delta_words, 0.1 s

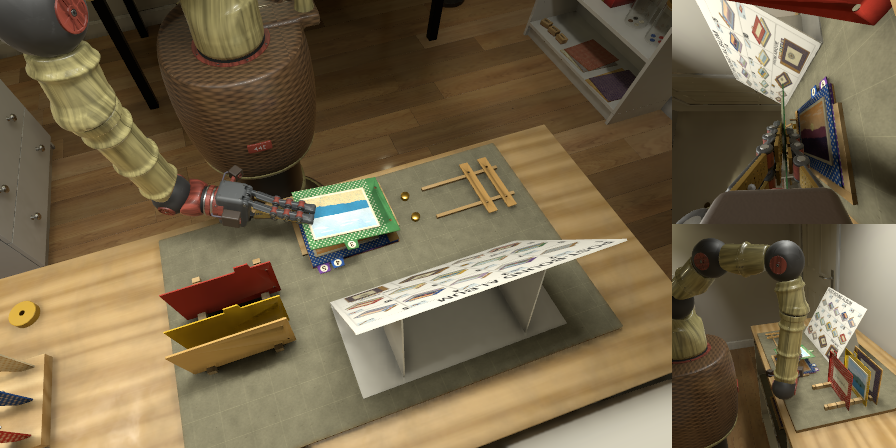R -91 738 471, 98 15 -11, -16 99 -5, 4. Base. Camera 831, -3 85 52, 100 4 0

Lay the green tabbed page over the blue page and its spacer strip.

R down 2 tipaway 0 close 4 B500500500
